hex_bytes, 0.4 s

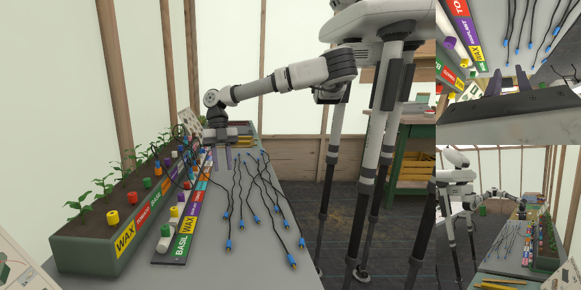R 10 256 625, 9 88 -48, 98 0 18, 30. Base. Camera 413, -1 28 96, 100 2 0

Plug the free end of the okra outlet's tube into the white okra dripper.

8837FEB4E9B0605A84941800800800
